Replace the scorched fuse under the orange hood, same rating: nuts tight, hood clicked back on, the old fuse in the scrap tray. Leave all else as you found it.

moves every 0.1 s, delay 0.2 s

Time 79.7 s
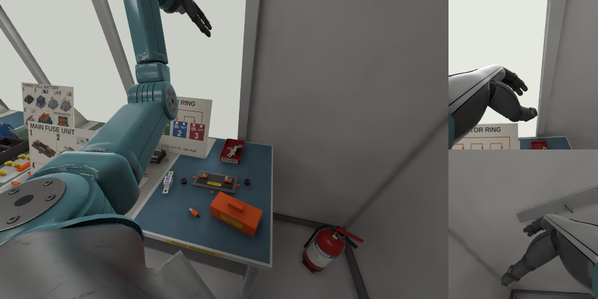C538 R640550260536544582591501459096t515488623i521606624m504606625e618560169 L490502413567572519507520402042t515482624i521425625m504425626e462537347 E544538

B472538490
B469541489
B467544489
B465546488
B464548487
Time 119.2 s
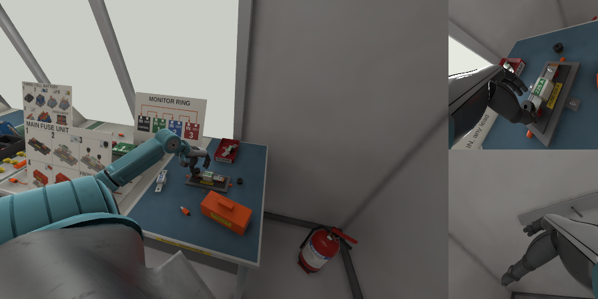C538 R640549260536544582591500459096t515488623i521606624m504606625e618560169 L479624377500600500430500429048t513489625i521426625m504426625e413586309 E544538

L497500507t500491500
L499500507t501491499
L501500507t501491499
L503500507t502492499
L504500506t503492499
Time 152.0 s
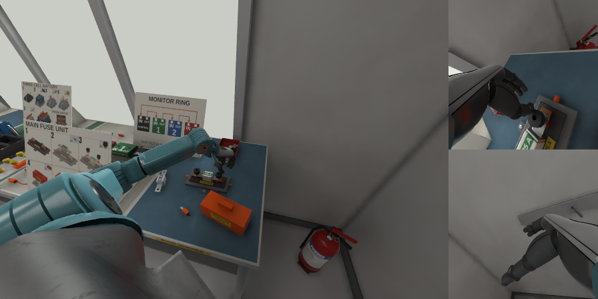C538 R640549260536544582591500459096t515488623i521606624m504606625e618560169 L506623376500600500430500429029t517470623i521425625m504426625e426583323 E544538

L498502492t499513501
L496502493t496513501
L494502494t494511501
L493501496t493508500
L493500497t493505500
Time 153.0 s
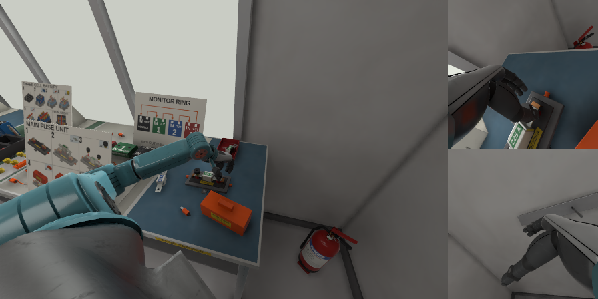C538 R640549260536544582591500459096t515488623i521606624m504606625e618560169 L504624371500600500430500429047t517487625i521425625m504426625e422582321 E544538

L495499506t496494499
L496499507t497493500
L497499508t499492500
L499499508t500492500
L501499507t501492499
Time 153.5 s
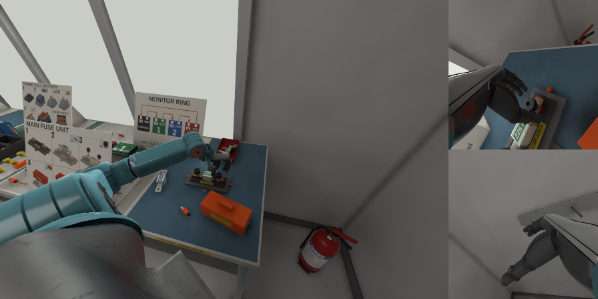C538 R640549260536544582591500459096t515488623i521606624m504606625e618560169 L501624372500600500430500429045t512486624i521425625m504426625e420581321 E544538

L502499506t502492499
L502500504t502491499
Lt503491499
L502499501t504491499
Lt505491499
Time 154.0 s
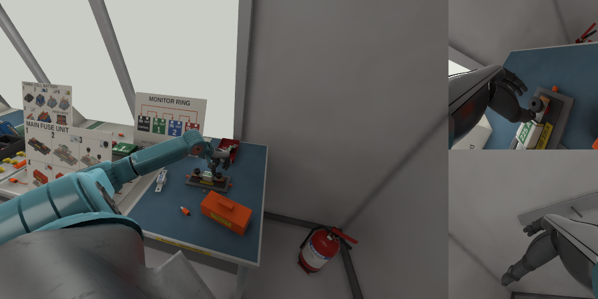C538 R640549260536544582591500459096t515488623i521606624m504606625e618560169 L501624375500600500430500429043t511483624i521425625m504426625e421580322 E544538

Lt505491499
Lt506491499
hold
Lt507491499
Lt508491499
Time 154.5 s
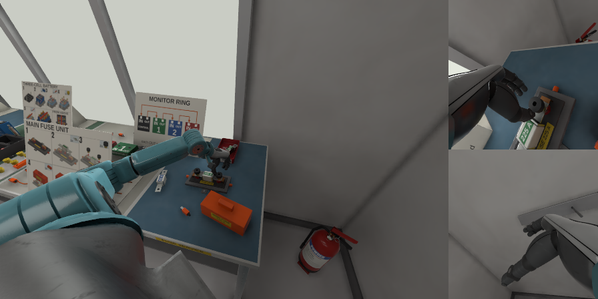C538 R640549260536544582591500459096t515488623i521606624m504606625e618560169 L501624376500600500430500429041t511481624i521425625m504426625e421580322 E544538

L503499500t508492500
L505499501t509492500
L507499503
L508500502t510492499
L509500501t510492499
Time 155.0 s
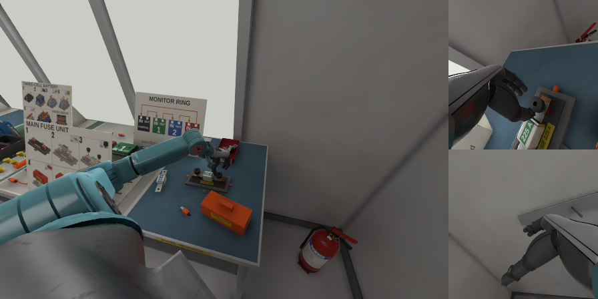C538 R640549260536544582591500459096t515488623i521606624m504606625e618560169 L501624376500600500430500429040t512481624i521425625m504426625e422580322 E544538

L510500499t511493499
L510500497
L509501495t510499500
L507501494t508505501
L505502494t505508501
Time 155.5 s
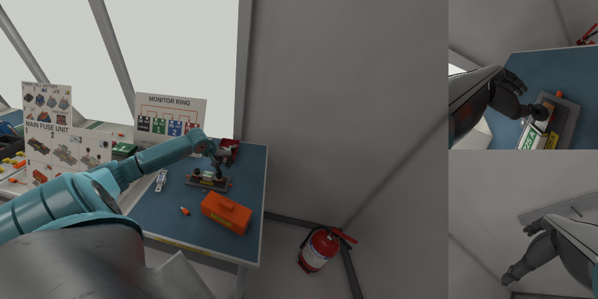C538 R640549260536544582591500459096t515488623i521606624m504606625e618560169 L504624378500600500429500429030t516471623i521425625m504426625e425582323 E544538

L504502493t502511502
L503502493t500512502
L501502492t498513502
L499502492t497514501
L497502493t495514501
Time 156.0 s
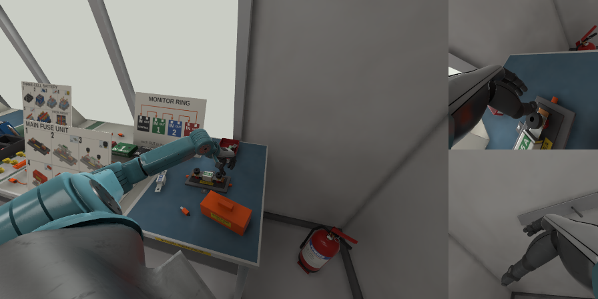C538 R640549260536544582591500459096t515488623i521606624m504606625e618560169 L507624375500600500430500429032t522472624i521425625m504426625e426583323 E544538

L496502494t493513500
L495501495t491511500
L494501496t491508500
L493500497t491505500
L493500498t491502500
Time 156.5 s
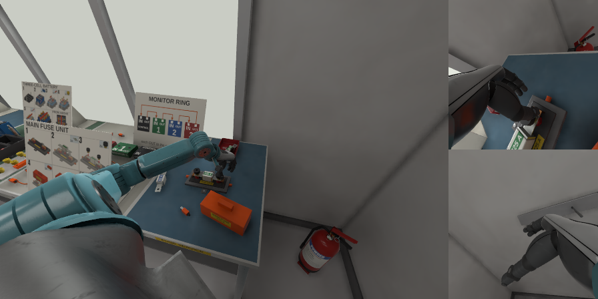C538 R640549260536544582591500459096t515488623i521606624m504606625e618560169 L507624372500600500430500429043t521483624i521425625m504426625e425583322 E544538

L493500499t492499500
L493500501t493497500
L493500502t495495499
L493500503t495494499
L493500505t496493499
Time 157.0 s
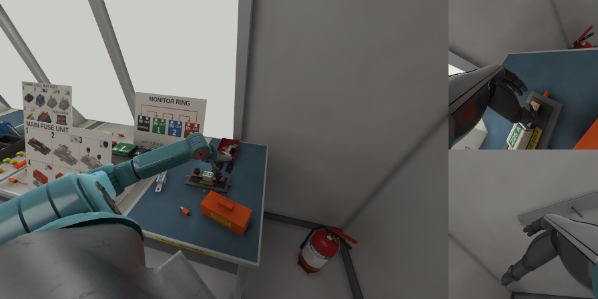C538 R640549260536544582591500459096t515488623i521606624m504606625e618560169 L504624371500600500430500429048t514488625i521425625m504426625e422582321 E544538

L494500506t496493499
L495499507t496493499
L497499508t496492499
L499499509t498491499
L500500507t501491499
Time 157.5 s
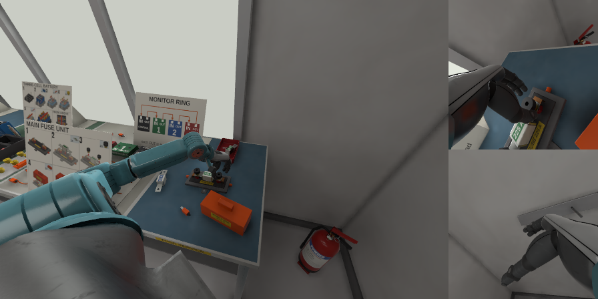C538 R640549260536544582591500459096t515488623i521606624m504606625e618560169 L501625372500600500430500429045t514486625i521425625m504426625e420581321 E544538

L501499507t502490499
L503499508t502489499
L505499508
L506499507t501485499
L501501501500500500500t502482499
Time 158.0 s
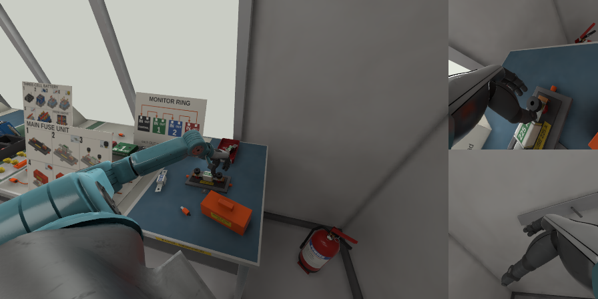C538 R640549260536544582591500459096t515488623i521606624m504606625e618560169 L501625375500600500430499429046t513486624i521425625m504426625e421581322 E544538

Lt502479498
Lt503478498
Lt503479497
Lt503478497
Lt504477497
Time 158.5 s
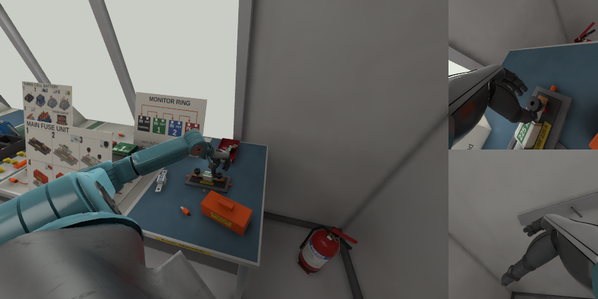C538 R640549260536544582591500459096t515488623i521606624m504606625e618560169 L501625375499600499430498429045t513486625i521425625m504426625e422580322 E544538

Lt504477496
L498498502t504476496
L492497500
L494497495t504477495
L502498488
L507499487501488500500t501486496
L507499492500469500500t503490497
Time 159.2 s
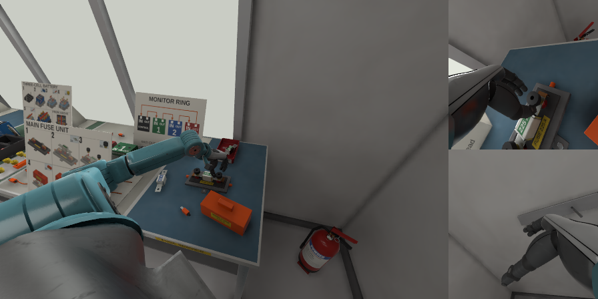C538 R640549260536544582591500459096t515488623i521606624m504606625e618560169 L498625373499600499430498429034t517475624i521425625m504426625e418579321 E544538

L506499497500456499500t506494499
L506500499501452499500t509496499
L505499500501463500500t510497500
L504499501501482500500t511497500
Lt508498500
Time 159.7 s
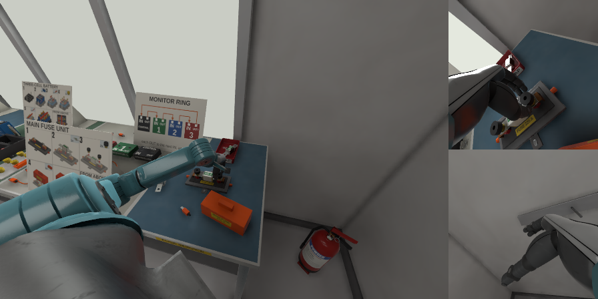C538 R640549260536544582591500459096t515488623i521606624m504606625e618560169 L499625370499600498477498403032t510473623i521425625m504426625e427591318 E544538

Lt505499500
Lt502500500
Lt497500500i500503500m500503500
L500499499501500500500t495502500i500508500m500508500
L499499498t495502500i500511500m500511500
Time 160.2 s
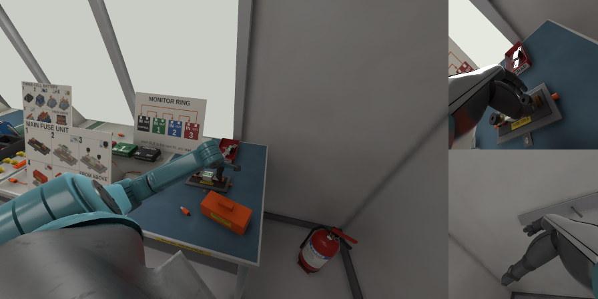C538 R640549260536544582591500459096t515488623i521606624m504606625e618560169 L500625370499600499492499400034t521475624i521425625m504426625e432593317 E544538

Li500511500m500511500
Lt499497500i500501500m500499500
Lt500485497i500505498m500501499
Lt499497501i501500500m500501500
Lt500497500i500503500m500502500
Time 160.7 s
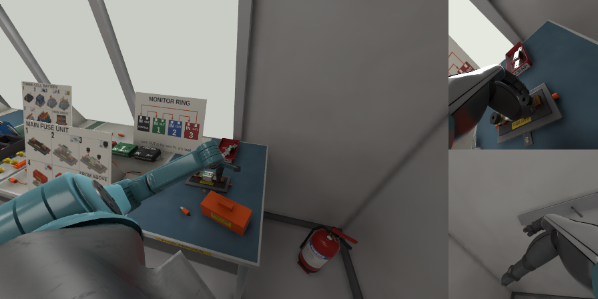C538 R640549260536544582591500459096t515488623i521606624m504606625e618560169 L499625369500600500492500400024t516475624i521436625m504435625e432593317 E544538

Lt501487496i500510497m500505498
Lt502475491i499517494m500508497
L499500500500503500500t503472489i499517493m500508496
L499499500501513499500t502471489i499518493m501510497
L499499501501523500500i499519493
L499499501500528500500
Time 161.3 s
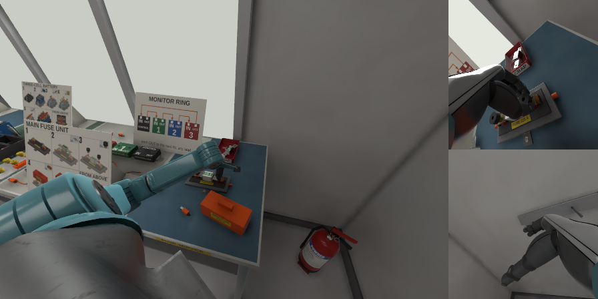C538 R640549260536544582591500459096t515488623i521606624m504606625e618560169 L499625369500600500492500400018t516471624i521439624m504438624e431593317 E544538

L499499501500529500500i498518493
L499499501500529500500
L499500501500529500500
L499500501500529500500
L499500501500527500500
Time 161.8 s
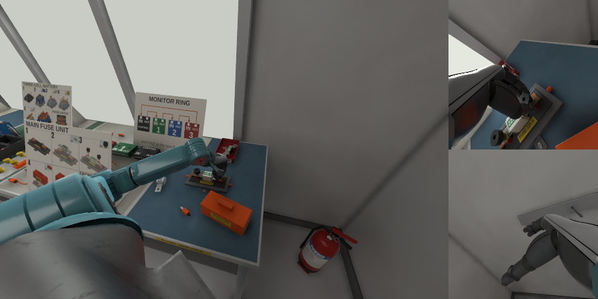C538 R640549260536544582591500459096t515488623i521606624m504606625e618560169 L499625369500600500447500416018t517472624i521440625m505438625e420584318 E544538

L499499501500517500500
hold
hold
hold
Lt500482495i500511496m500505498
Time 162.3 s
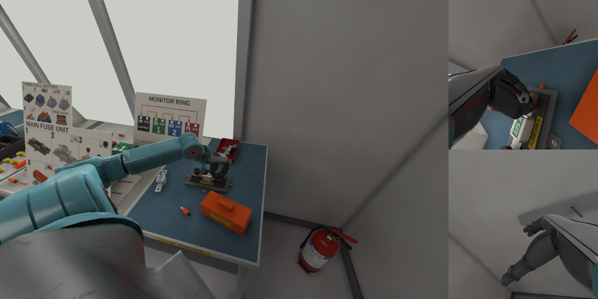C538 R640549260536544582591500459096t515488623i521606624m504606625e618560169 L499625369500600500420500440018t517472624i521439625m505439625e416575321 E544538

Lt500497500i500502500m500501500
L499500502500501500500t500501500i500499500m500499500
L499500501t500501500i499499500m500498500
L499500501500501500500t499501499i499498499
Lt499502500i500498500m500497500
Lt499507500i500491500m500492500
L500500500500498500500t498510500i500488500m500490500
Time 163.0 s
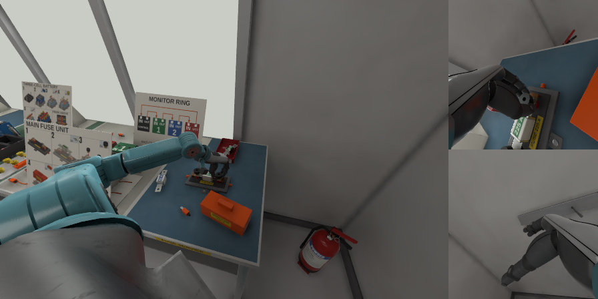C538 R640549260536544582591500459096t515488623i521606624m504606625e618560169 L499625369500600500420500441023t518474624i521436625m505436625e416575321 E544538

L500499500500484500500t498507500i500490500
L501498500500469500500t498502500i500496500
L501498500500462500500t499498500
L501500500500461500500
L500501500500461500500
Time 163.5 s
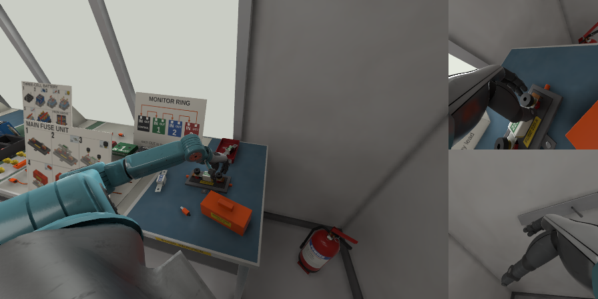C538 R640549260536544582591500459096t515488623i521606624m504606625e618560169 L499624369500600500440500420042t515483624i521425625m505426625e417579320 E544538

L500501500501464500500
L501501500501477501500
L501501500500491501500
hold
hold
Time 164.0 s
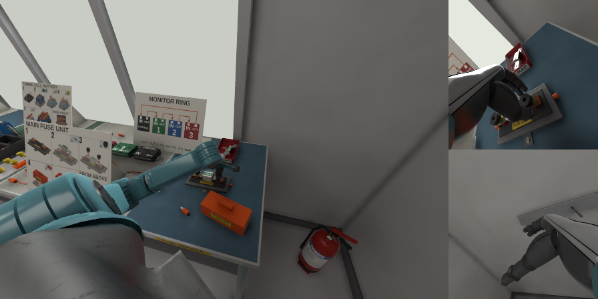C538 R640549260536544582591500459096t515488623i521606624m504606625e618560169 L499624369500600501492501400040t515481624i521425625m505426625e430593317 E544538

hold
Lt500495500i500505500m500505500
Lt500489500i500511500m500511500
Lt500489500i500512500m500512500
Lt500490500i500510500m500507500
Lt500495498i500501499m500499499
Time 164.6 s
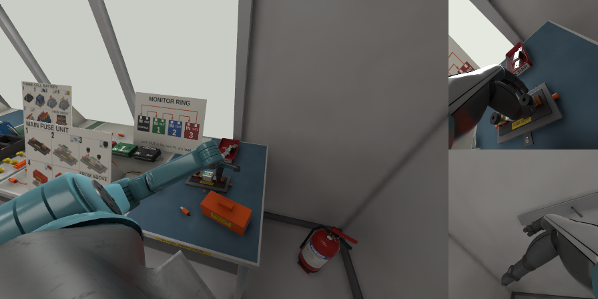C538 R640549260536544582591500459096t515488623i521606624m504606625e618560169 L499624369500600500492500400027t515475624i521432625m505433625e431593317 E544538

Lt501486495i500505497m500501498
Lt502476491i499511495m500505497
Lt503473489i499514494m500506497
L500499501500506500500t503472489i499516494m500509497
L499499501500517500500
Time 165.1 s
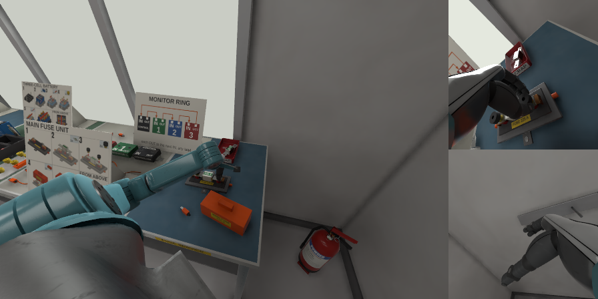C538 R640549260536544582591500459096t515488623i521606624m504606625e618560169 L499625369500600500492500400019t516471623i521437624m504436624e431593317 E544538

L499499501500526500500t502473490
L499499501500529500500
L499499501500529499500
L499499501500529499500
L499500501500530500500
